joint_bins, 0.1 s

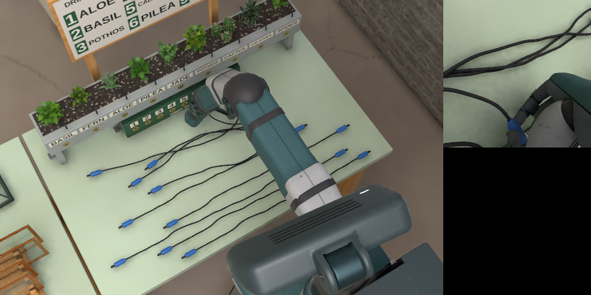R joints -1 76 79 3 -109, 671 -28 30, 49 -56 -67, -2 76 -65, 3, tips 17 33 107, 18 56 109, 6 45 62. Torso joints 781. Base. Camera -135 363 1684, 36 -20 -91, -50 -87 -1

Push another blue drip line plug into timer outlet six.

128 128 128 128 128 0 128 128 128 128 128 128 128 128 128 128 128 128 128
